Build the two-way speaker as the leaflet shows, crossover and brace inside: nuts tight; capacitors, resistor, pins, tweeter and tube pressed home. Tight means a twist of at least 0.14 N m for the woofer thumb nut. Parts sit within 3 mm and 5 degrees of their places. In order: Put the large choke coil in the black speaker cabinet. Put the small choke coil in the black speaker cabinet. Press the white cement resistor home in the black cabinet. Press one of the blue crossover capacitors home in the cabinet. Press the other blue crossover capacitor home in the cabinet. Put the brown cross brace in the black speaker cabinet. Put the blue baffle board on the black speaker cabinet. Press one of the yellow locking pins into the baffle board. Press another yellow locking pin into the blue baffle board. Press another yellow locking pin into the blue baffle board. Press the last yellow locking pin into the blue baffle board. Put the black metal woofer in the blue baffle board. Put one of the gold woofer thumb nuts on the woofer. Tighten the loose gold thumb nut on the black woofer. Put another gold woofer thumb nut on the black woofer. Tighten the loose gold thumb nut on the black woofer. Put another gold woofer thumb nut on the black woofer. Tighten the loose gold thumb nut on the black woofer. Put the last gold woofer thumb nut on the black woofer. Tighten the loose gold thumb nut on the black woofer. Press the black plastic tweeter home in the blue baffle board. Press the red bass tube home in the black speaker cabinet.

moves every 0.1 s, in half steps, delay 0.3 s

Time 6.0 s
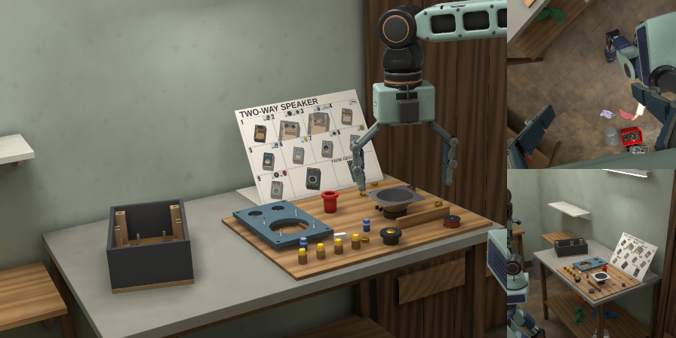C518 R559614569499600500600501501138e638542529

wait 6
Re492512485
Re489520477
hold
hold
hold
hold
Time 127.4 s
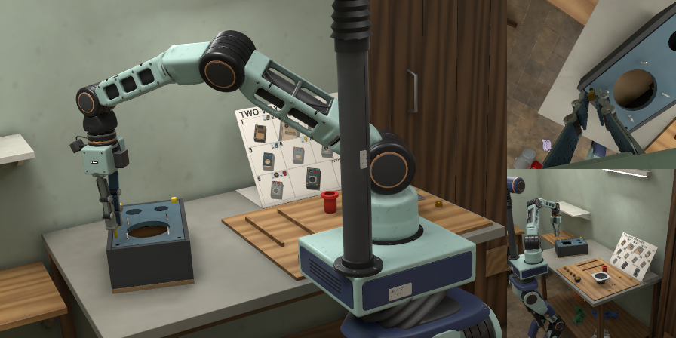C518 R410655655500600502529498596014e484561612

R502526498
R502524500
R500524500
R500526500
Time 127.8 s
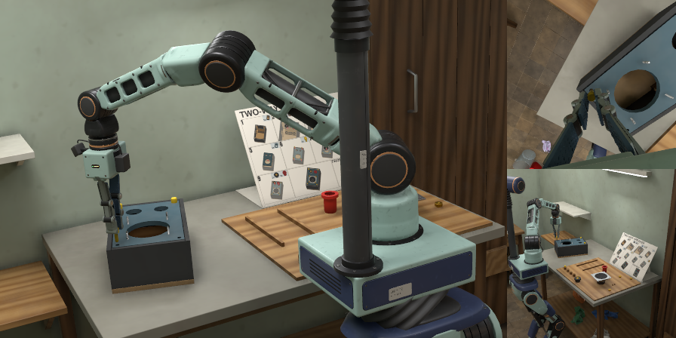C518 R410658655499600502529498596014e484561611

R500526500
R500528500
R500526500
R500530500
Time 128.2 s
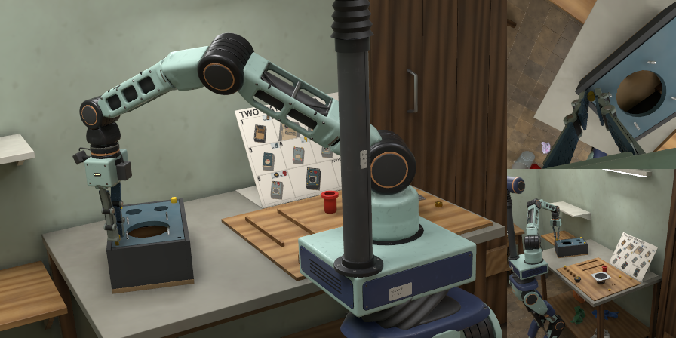C518 R410662655499600502529498596014e483562611

R500524500
hold
hold
R500514500
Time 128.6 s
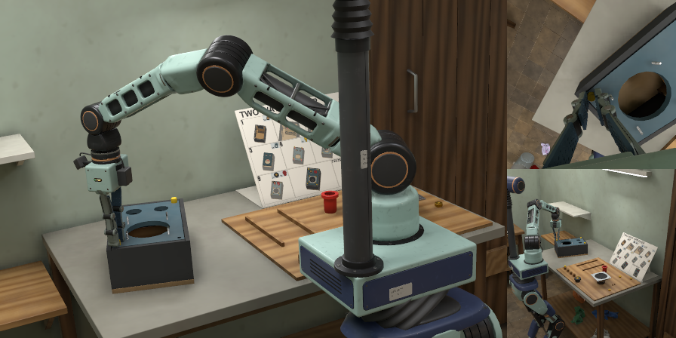C518 R410665655498600502529498596014e483563612

R500508500
R500502500
R502498500
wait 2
R500500500
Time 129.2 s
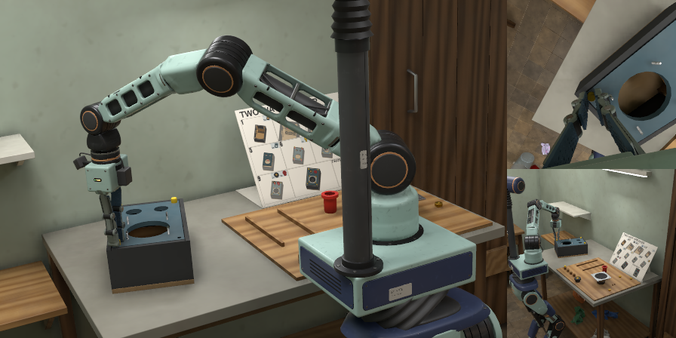C518 R410665655499600502529498596014e483563612

R500504500500500498510
R500504500500500498507
hold
hold
hold
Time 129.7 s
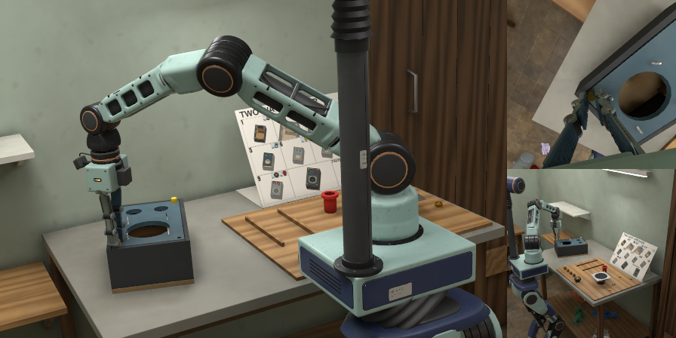C518 R410665655499600502529498596014e482563612

hold
hold
hold
R500486500
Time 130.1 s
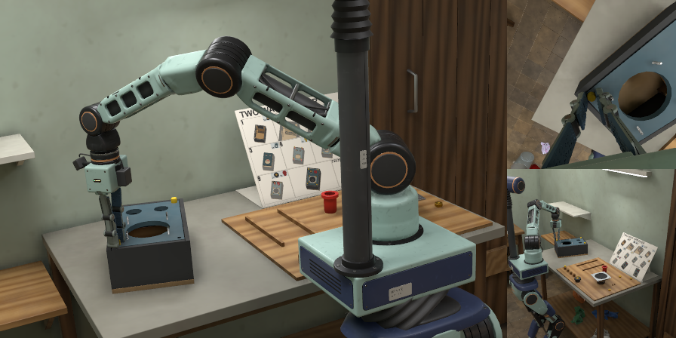C518 R410665655499600502529498596022e482564612

R504468501
R521448503
R543442506500502500503
R578454509500504500500e554436484
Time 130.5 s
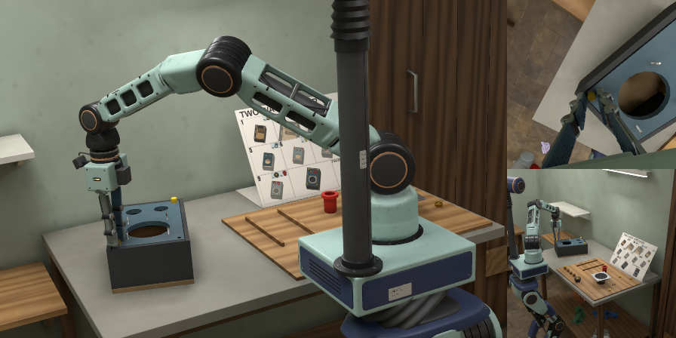C518 R410663655499600502529498596021e483563612

R607476513498506500505e566430483
R623496515498508500500
R623510515500508498500
R625520515499508496500
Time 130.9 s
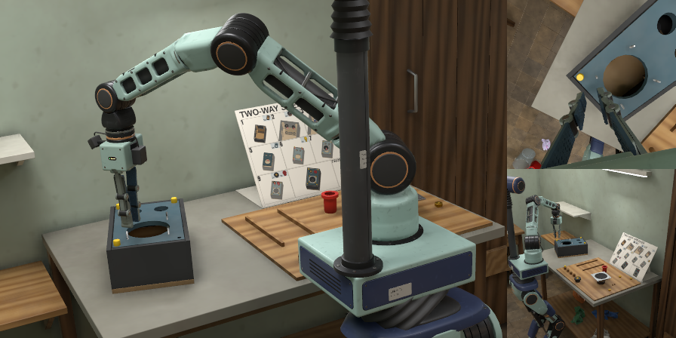C518 R423653656499600502531498595026e491553610

R623522515499506496503
R622522518500506498500
R622522518500508498500e555470506
R623522515500508498500e553474505
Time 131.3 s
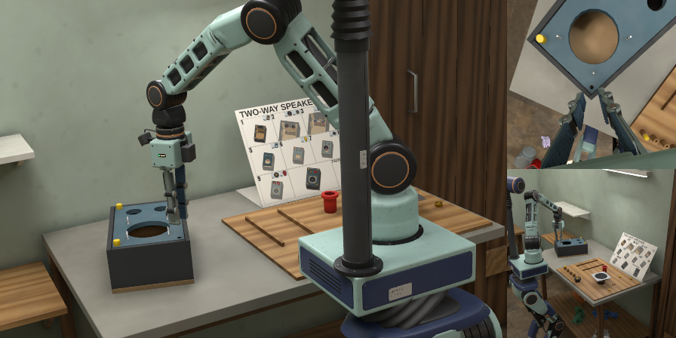C518 R450655660499600502537499593028e506540609

R623522515500506498504
R626522517500506498500
R624524517499508496500
R619530514499508496500
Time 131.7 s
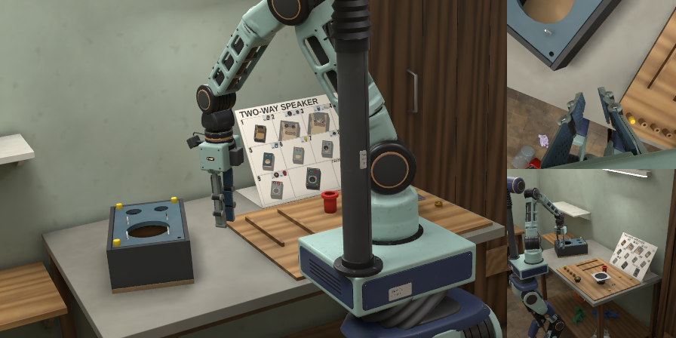C518 R476660663499600502541499591031e519533611

R613538515500506498500
R597544513500506498500
R570546510500504498503
R539540507502502498500
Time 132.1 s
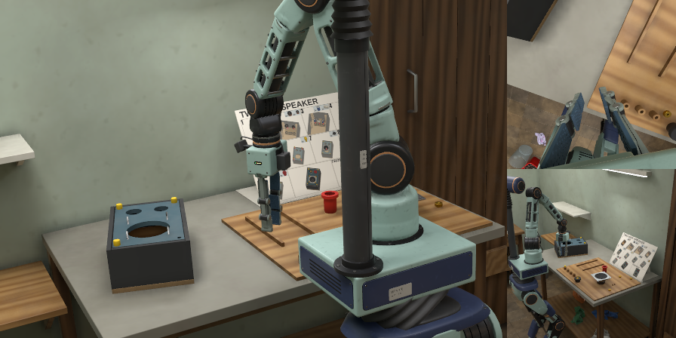C518 R503666666500600501546499589033e530529615

R519530503
R504516501
hold
R500500500
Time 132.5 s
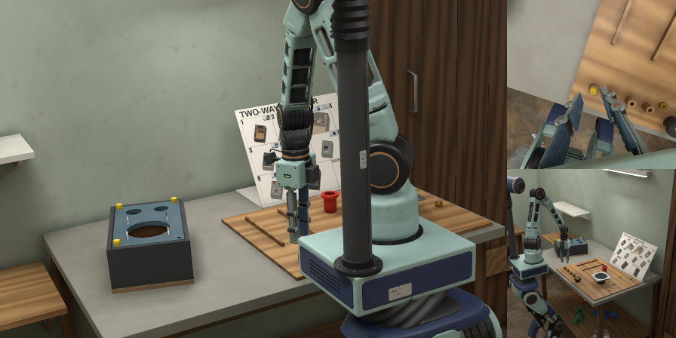C518 R516675668500600501548499588036e529530621

hold
hold
hold
R500514500
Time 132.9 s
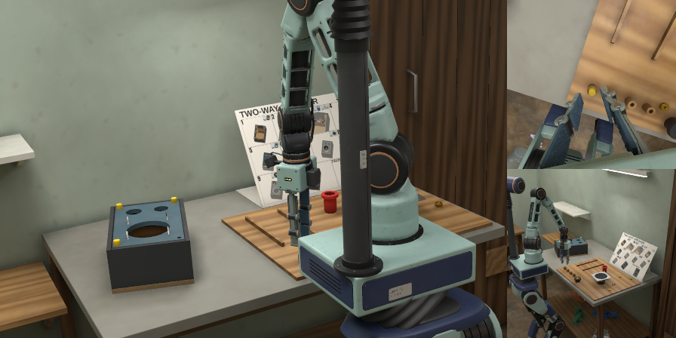C518 R517676668500600501548499588036e528531623

R500530500
R500534500
R500528500
R500516500
hold
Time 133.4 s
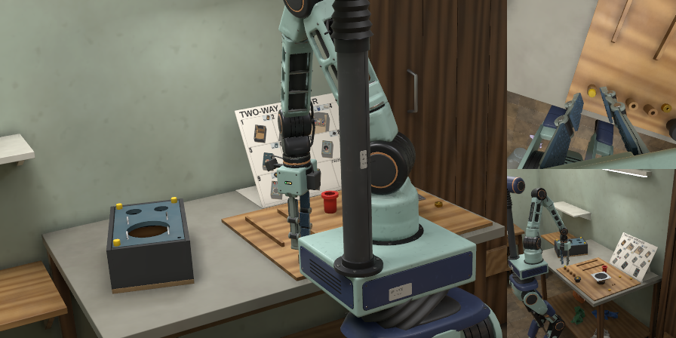C518 R517679668501600501548499588036e525532625

hold
R500498500500502500463
hold
R500500500
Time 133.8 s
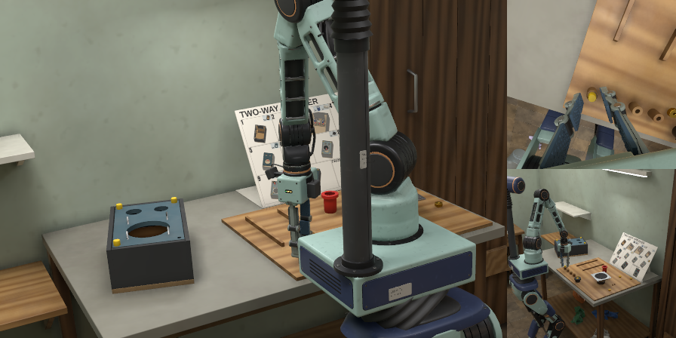C518 R517683668501600501548499588036e522534629

hold
hold
hold
hold
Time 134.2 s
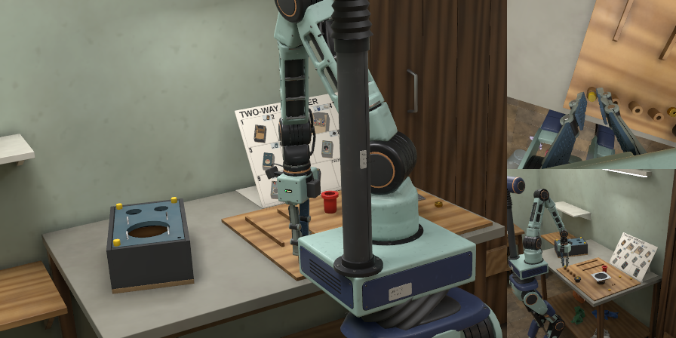C518 R517683668501600501549499587016e523534628

hold
R500488500e502496486
R498470498e512488472
R490448497500498500500e530478455
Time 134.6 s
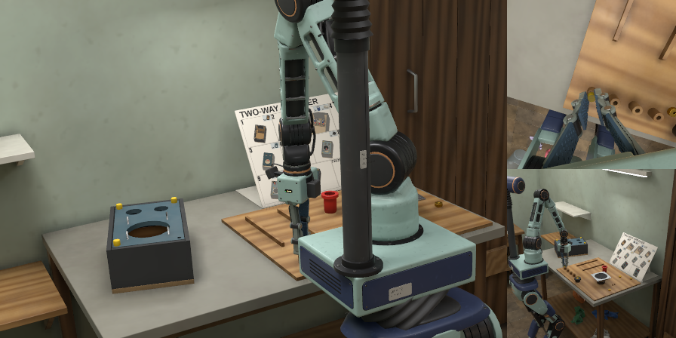C518 R517683668501600501549499587014e523534628

R477434495e543476448
R444432492
R416436489
R397448488500498498500
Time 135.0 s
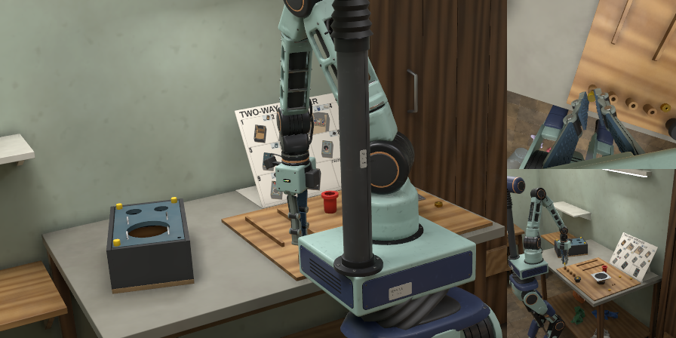C518 R514673668500600501548499588014e529530620

R391456489
R387462487
R385466486498498502500e453516482
R385470488
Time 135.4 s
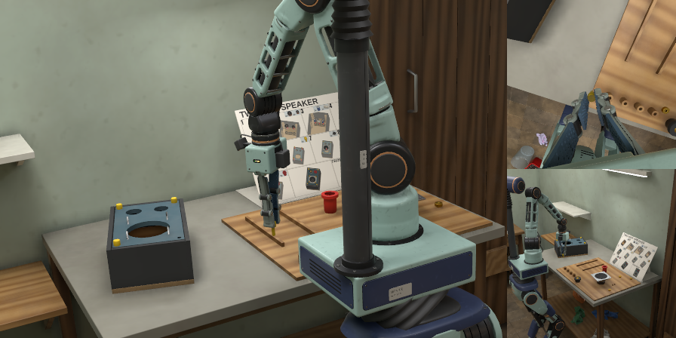C518 R497662666501600502547498588014e531528614

R383470488500498502500
R385474488
R391480487500498502500
R404492489
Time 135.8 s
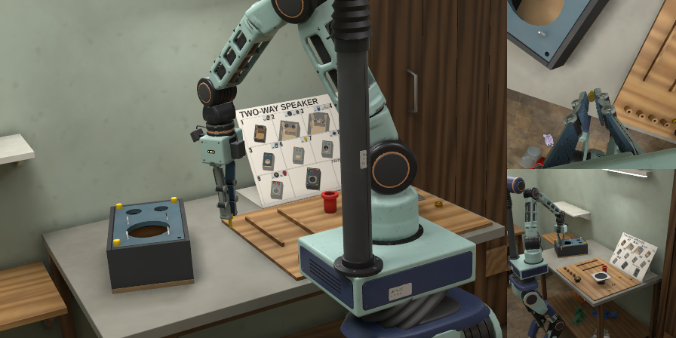C518 R469654663501600501546498589014e518533610

R422504491500498502500e451530493
R453512494
R480516499
R494512501
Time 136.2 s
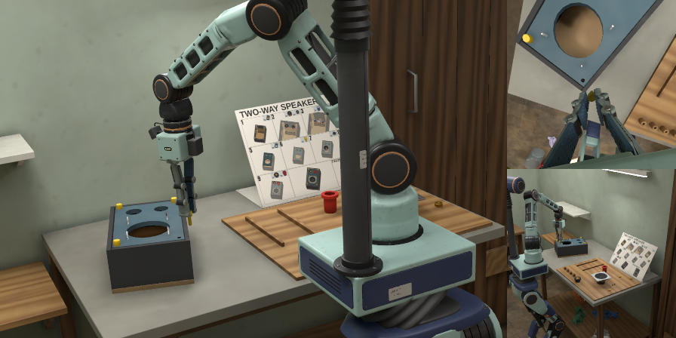C518 R448652660501600501546498589014e506540608

hold
hold
hold
R502510502500500502500
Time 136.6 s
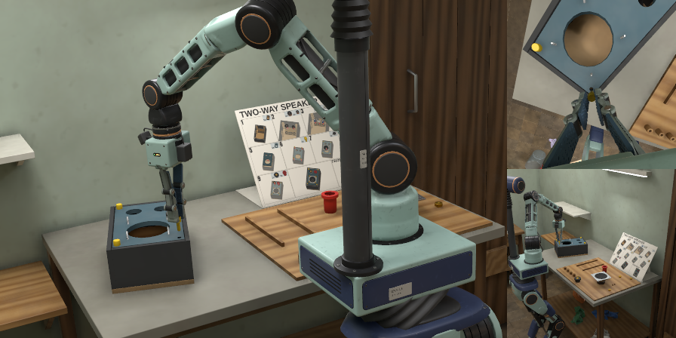C518 R445655660500600502545498589014e503542608

R502522500
R500526500502500502500
R498524500
R500524500
R500524500
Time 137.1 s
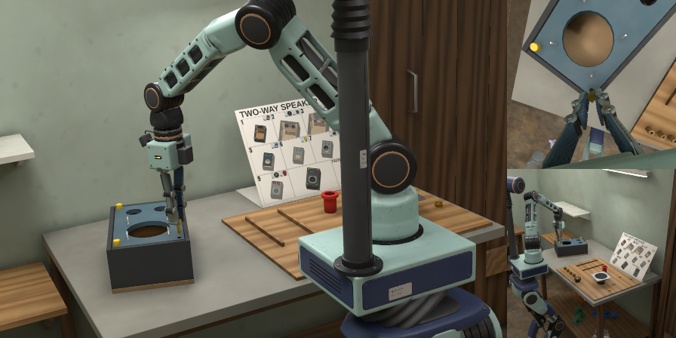C518 R446658660499600502545499589014e503542608

R502526500
R502528500
R502526502
R502528502
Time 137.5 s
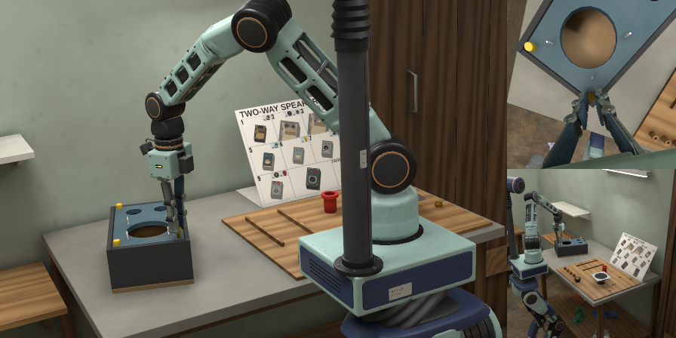C518 R445661660499600503545498589014e501543609

R502520502
hold
R502520500
hold
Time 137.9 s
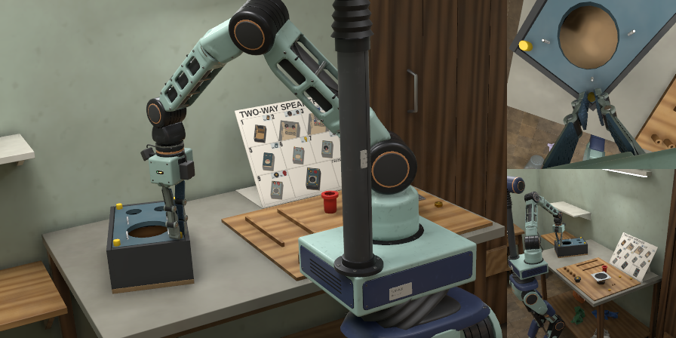C518 R445664660498600503545498589014e500544609

hold
R502514502
R502508502
R502502502
R502498502
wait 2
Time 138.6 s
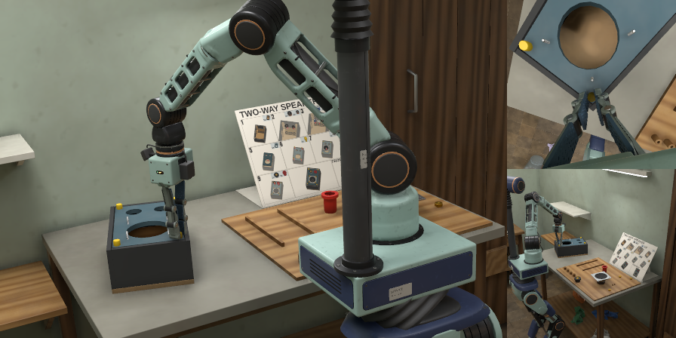C518 R445664660499600503545498589014e500544609

R502500502
R502502502500500500510
R502504502500500500507
hold
R498500498
hold
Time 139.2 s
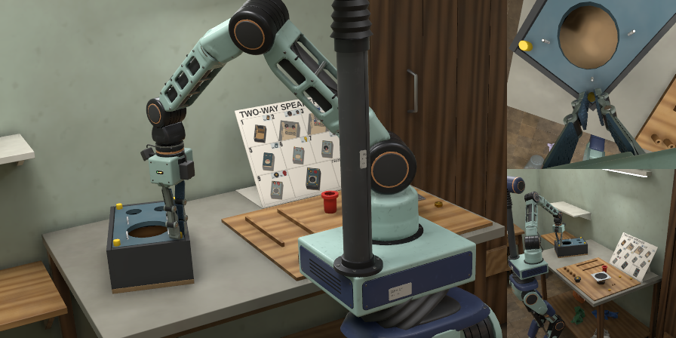C518 R445665660499600503545498589017e500544609

hold
hold
R500486500
R504472501500500500504
